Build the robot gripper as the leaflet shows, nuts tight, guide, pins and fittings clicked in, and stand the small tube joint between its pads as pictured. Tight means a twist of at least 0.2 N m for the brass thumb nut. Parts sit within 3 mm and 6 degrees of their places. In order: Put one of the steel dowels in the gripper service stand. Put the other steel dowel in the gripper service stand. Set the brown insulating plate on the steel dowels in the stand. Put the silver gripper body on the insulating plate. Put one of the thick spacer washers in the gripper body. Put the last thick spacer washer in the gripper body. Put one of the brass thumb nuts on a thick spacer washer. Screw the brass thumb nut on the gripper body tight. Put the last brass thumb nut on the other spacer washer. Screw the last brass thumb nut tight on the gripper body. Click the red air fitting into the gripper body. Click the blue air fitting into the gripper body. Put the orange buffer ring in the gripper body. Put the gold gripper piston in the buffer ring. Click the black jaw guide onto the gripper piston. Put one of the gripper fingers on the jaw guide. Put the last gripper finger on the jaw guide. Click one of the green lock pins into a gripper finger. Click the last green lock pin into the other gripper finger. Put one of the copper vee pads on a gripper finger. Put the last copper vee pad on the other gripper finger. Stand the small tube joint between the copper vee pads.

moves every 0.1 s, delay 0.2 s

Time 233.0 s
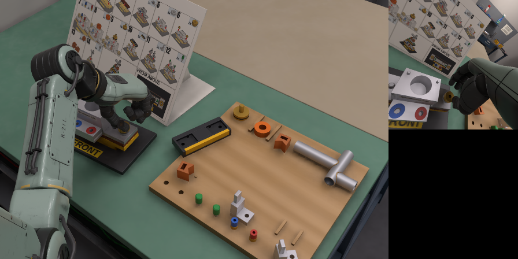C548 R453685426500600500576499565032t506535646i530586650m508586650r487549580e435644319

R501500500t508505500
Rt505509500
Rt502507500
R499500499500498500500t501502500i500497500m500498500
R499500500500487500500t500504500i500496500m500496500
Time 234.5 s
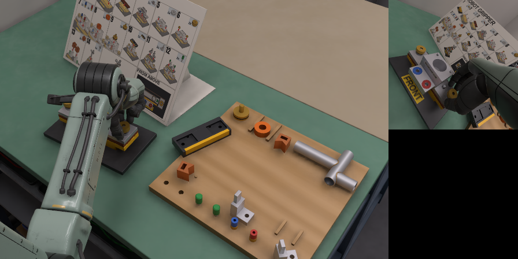C548 R451687426500600501513499599032t520530649i530582650m508581650r486549580e439647311

Rm500495500
Rt500505500i500495500m500495500
Rt500499500i500495500m500495500
Ri500495500m500495500
Ri500495500m501500500
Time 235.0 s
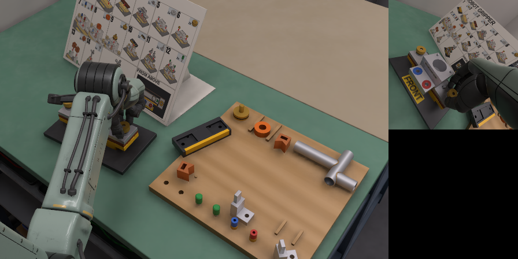C548 R451686426500600500513500599022t520534649i531576650m508576650r486549580e439647312

Ri500495500
Ri500494500
Rt500502500i500498500m500499500
Rt500512497i499495498m499494498r500500499
Rt501520494i498492496m499491496r500500496
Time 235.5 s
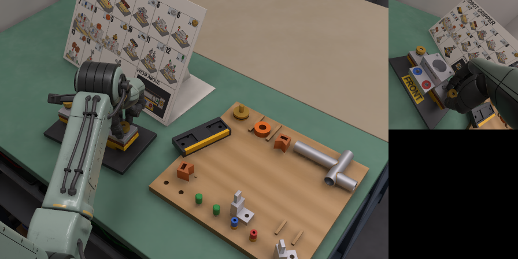C548 R451686426500600500513500599021t520532649i531569651m509576650r486549580e439647312

Rt502525492i498488495m499489495
Rt502525492i498488495m499488495r500500496
Rr500500497
Rr500500497
Rm500488495r500501497
R501499500500501500500
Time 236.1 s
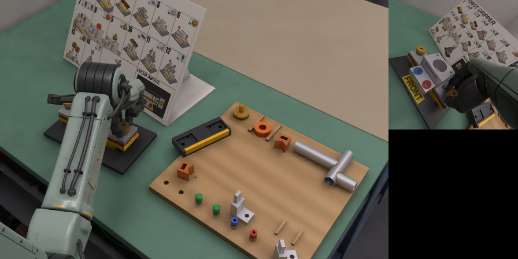C548 R451687426500600500513500599015t520536648i531568649m508574649r487549574e439647312

R501499500500512500500r500501497
R501500500500524500500t502527490i497487495m499486494r500501497
R501500500500530500500t502528490r500501497
R501500500500532500500t503524492i497490496m499487494r500501498
R501500499499532499500t504524492m499486494r500501499
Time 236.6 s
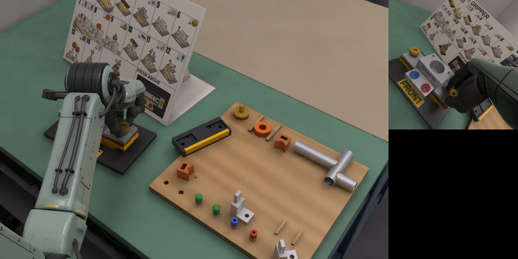C548 R451687426500600500531500595015t519536648i531567649m508574650r486550570e438647312

R502500499499531499500t506524492r500501499
R502499499500521500500t508527491i498489496m499483493
R502499498500509500500t509531489i498487495m499481492
Rt510534486i497486494m498479490
R501499498499500500500i497487494
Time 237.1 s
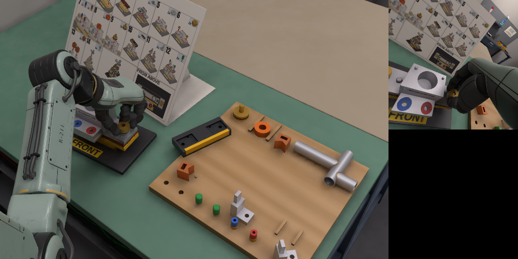C548 R451687427500600501575499566015t515537648i530566649m509576650r486552567e434645318

Rt511534486
Rt509529490i497489495m500482492
R502499499t504512497i498495498m501493497
Rt499500500i499500500m501500500
Rt500499500m499501500
Ri500501500
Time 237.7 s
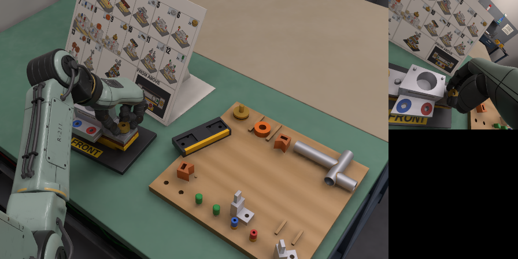C548 R451687426500600501576499565015t516537648i531566649m508576650r486552567e434645318

Rt501500500m500501500
Rt500499500i500502500m500502500
Rt501495500i500508500m500506500r500499502
Rt503493500i501514500m500505500r500499506
Rt504496500i500515499r500499506
Rt503500500i499507500m501500499r500499507
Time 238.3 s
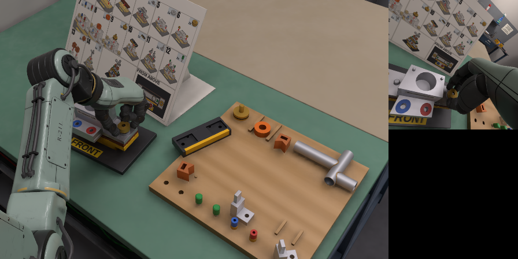C548 R452686426501600500576499565023t515533648i532571650m507580650r486551568e434645318

Ri498501501m501499500r500499506
R499500500500499500500i499498501r500498505
R499500500500489500500r500499503
R500501499500476500500
R501500499500469500500r500500501
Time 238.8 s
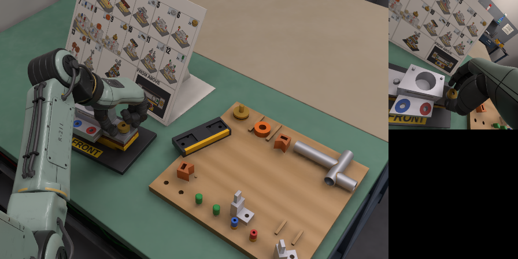C548 R452686426500600500576500565033t519530648i531583650m508582650r487549578e434645318

R501499499500468501500
R500499500500469501500
R500500500501470500500
R500500501501479500500
R500499500501491501500
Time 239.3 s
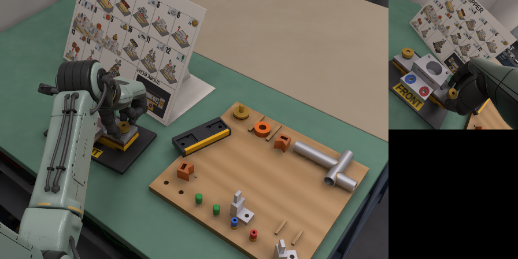C548 R451687426500600499532501595033t519530648i531582650m508582650r487548580e438646312

hold
R500500500500500500500t500499501i500499500m500499500
Rt500503501i500495500m500495500
R500500500t500505500i500495500m500494500
Rt500506500i500494500m500494500
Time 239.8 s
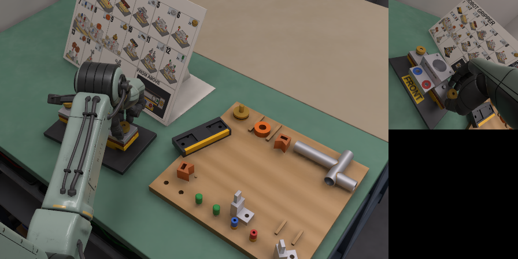C548 R451686426500600501513499599033t519530648i531582650m508581650r487548580e439647312

Rt500506500i500494500m500494500
Rt500500499i500494500m500497500
Rt500499499i500494500m500499499
Ri500494500
Rt500502500i500498500m500497499
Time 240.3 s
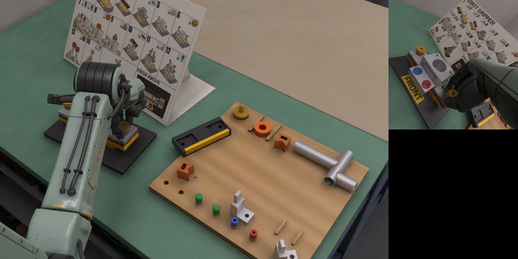C548 R451686426500600501513499599021t519534649i531573650m508575651r487548580e439647312

Rt502516496i499494497m499491497r500500498
Rt503526492i498489495m499486494r500500496
Rt503526492
Rt502525492i497489496m499486494r500500496
Ri497489496r500500497
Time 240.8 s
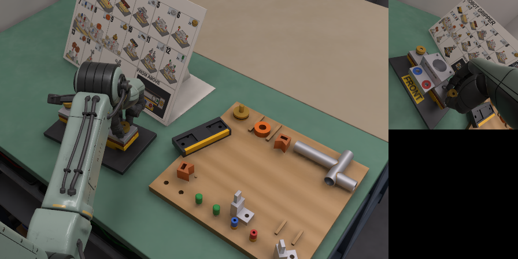C548 R451687426500600500513500599017t520535648i531568650m508574650r487549578e439647312

Rr500500497
Rr500501497
R501500500500509500500
R501500500500522500500r500501497
R501500500500529500500t503526491i498488496m500486494r500501497
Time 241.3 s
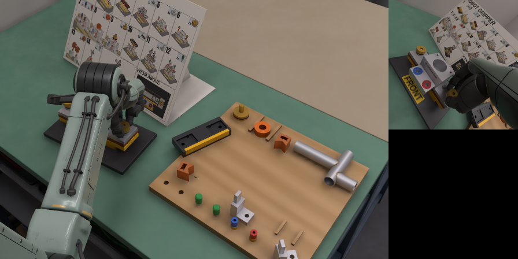C548 R451687426500600500513500599016t519536648i531568650m507574650r487549572e439647312

R501500500500532500500t505530490i497487495m500483493r500501497
R501500500500533500500t508531489m499482492r500501498
R502500499499532500500t511534487i497487494m498479490r500501499
R502500499499524500500
Rm499477489
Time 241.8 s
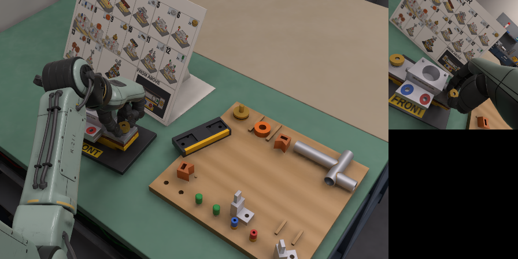C548 R451687426500600501560499580015t513537648i530566649m508575651r486551568e436646314

R503499497499503500500
hold
Rt508531488i498491496
Rt504516496i499496499m501489496
Rt499500500i500501500m500499500
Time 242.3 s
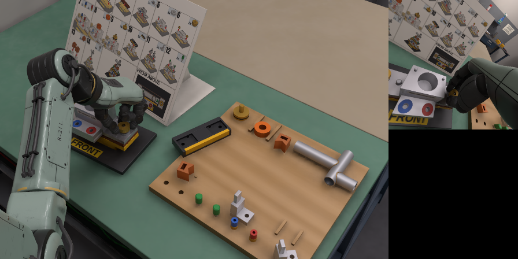C548 R451687427500600501576500565013t517538648i530564648m506576651r486551568e434645318

Rt500499500m499500500
Rm499501499
Rt500500499i499500499
Ri499500499m500502500
Rt500496499i500505499m500505500r500499501
Rt501493500i500513500m501506499r500498506
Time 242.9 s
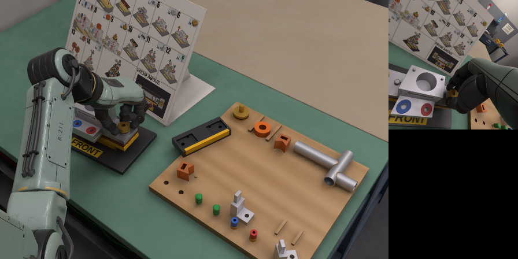C548 R451686426500600500576500565019t518534648i531567649m506577651r486551568e434645318

Rt501494501i500515501m502503499r500497508
Rt501498501i499512502r500498508
R499501500500490500500t501502501i500503501r500500506
R499501500500476500500
R500500500500469500500i500498500r500500502
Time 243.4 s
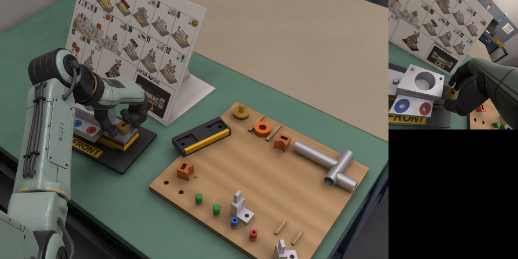C548 R452686426500600500575500566036t518528648i531584650m508582650r487548577e434645318

R501499499501468500500
R500499500501475500500i500499500
R500499500501487500500
hold
R500500500500500501500
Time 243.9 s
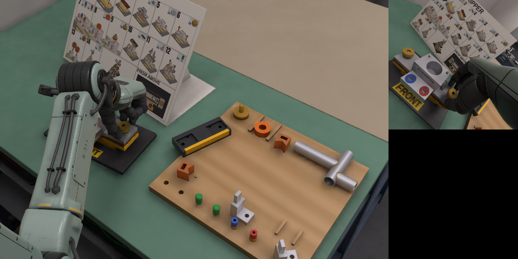C548 R452686426501600500535500594032t519531649i531582650m508582650r487548579e438647312

Rt500504500i500498500m500497500
R500500500t500506500i500496500m500495500
Ri500496500m500495500
Rt500501500i500496500m500495500
Ri500496500m500495500
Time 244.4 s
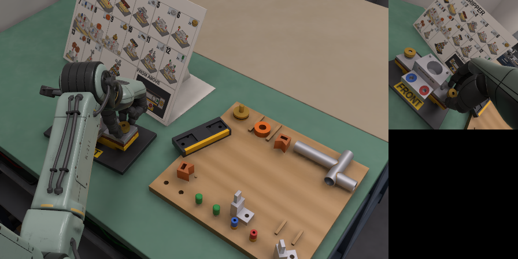C548 R452686426500600500534500594025t519534649i531579650m508579650r487548579e438647312

Ri500496500m500495500
Ri500495500m500500499
Ri500495500m500501499
Ri500495500
Rt500503499i499500500
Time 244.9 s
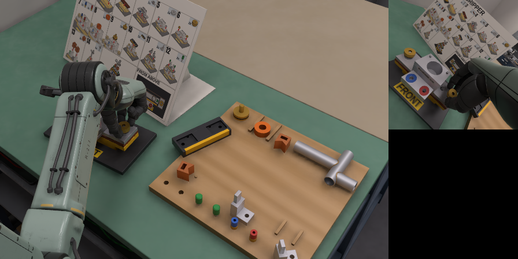C548 R452686426500600500534500594021t519533649i531572650m508575650r487548579e438647312

Rt501513497i499496498m500495498r500500499
Rt503524493i498490496m499489496r500500497
Rt504533488i497484494m499484494r500500496
Rt503526491i498488496m500488495
Ri498489496r500500497
Rm500489495r500500497
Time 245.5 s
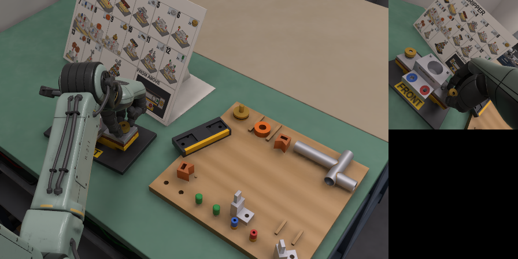C548 R451687426500600500534500594016t519537648i531569649m507574649r487548576e438647312

Rt503528489i497488495m499487494r500500497
Rt503532488i497486495m499485494r500501497
Rt504535486i497485494m499484493r500501497
R500500501500506500500r500501497
R500500501500518500500r500501497
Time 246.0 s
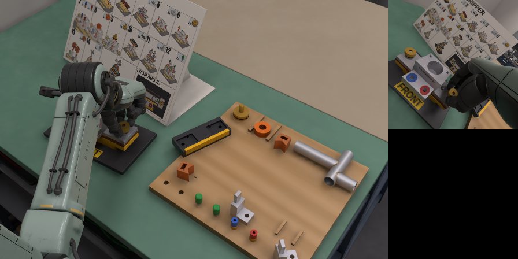C548 R451687426500600500534500594016t519537648i531569649m508574649r487549571e438647312

R501500501500528500500r500501498
R501500501499533500500
R502500500499530499500t509535486m499483492r500502499
R502499500500518499500
Rt513534486i497489495m499480491
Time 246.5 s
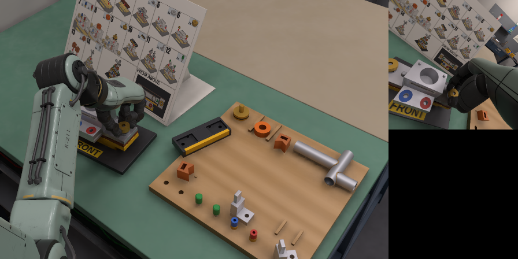C548 R451687426499600500569500572015t513538648i531567649m508576650r487550568e435646315

R503499498
hold
Rt505522492i498493497m499486494
Rt500505499i500498499m500497499
Rt499500500i501500500m499500500
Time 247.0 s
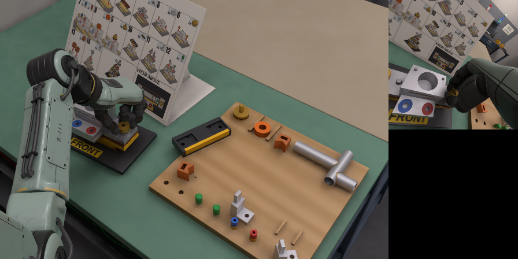C548 R451687427500600501576499565014t517538648i530566648m508576650r487552567e434645318

Rt499500500i500501500m500501500
Rt500500499
Ri499501500m500501500
Rt500498500i500503500m500504500
Rt501494500i500512500m500507500r500498504
Rt502493500i500515500r500497507
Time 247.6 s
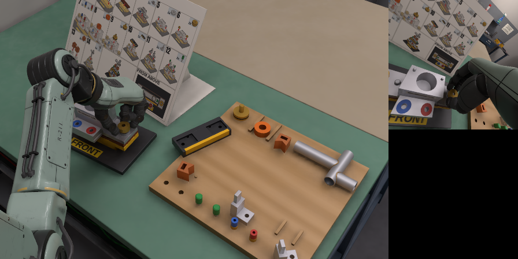C548 R451686426500600501576499565019t517535648i531569649m508578650r487552567e434645318

Rt502496501i500512501m500502500r500497508
Ri500504501m500499500r500499507
Rt501501501r500500505
Rt501501500r500500503
Ri500499500r500500502
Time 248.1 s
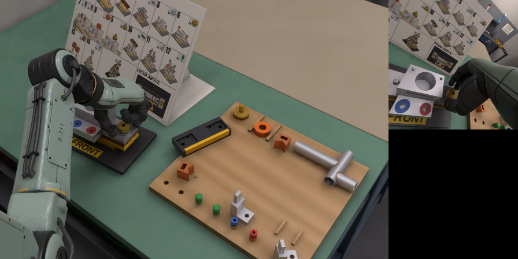C548 R452686426500600500576500565037t519528649i531584650m508584650r487549576e434645318

hold
hold
R500500499500493500500t500501500i500501500m500499500
R501500499500485500500i500499500
R501500498500483500500
R501499498500483500500m500499500
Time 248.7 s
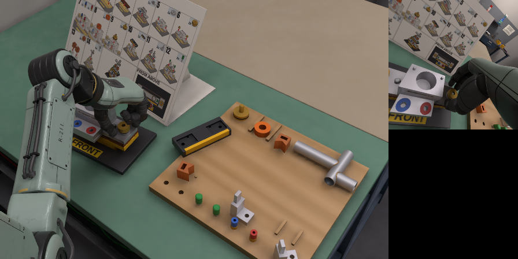C548 R452687426500600500573500568034t519529649i531583650m508583650r487549580e435645317

R501500499500483500500
R501500500500483500500
R501500500500483501500
R501500499501485501500
R501500499501491500500
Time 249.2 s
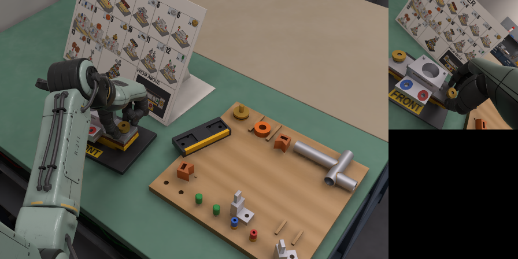C548 R452686425501600500547500588032t520530649i531582650m508582650r487549580e437646312

hold
hold
Rt500502500i500499500m500498500
Rt500506500i500496500m500495500
Ri500496500m500495500
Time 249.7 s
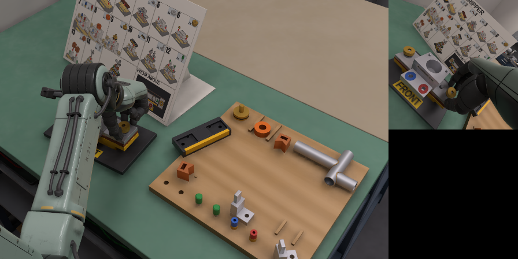C548 R452687425500600501534499594032t520530649i531582650m508582650r487549580e438647311

R500499500t500505500i500496500m500494500
Rt500502500i500496500m500494500
Rt500500499i500496500m500494499
Ri500495500m500499499
Rt500509498i500498499m500496498
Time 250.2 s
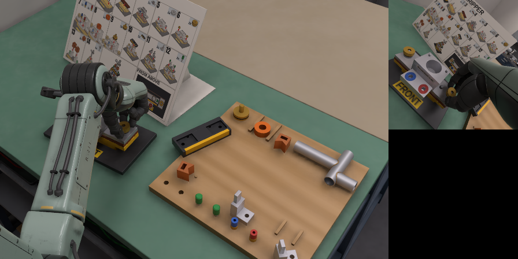C548 R452686425500600501534499594021t520535649i531577650m508574650r487549580e438647311

Rt502524494i499493497m500490496r500500497
Rt503529491i498490496m499487495
Ri498489496r500500496
Rt502525491m499487494r500500497
Rr500500497
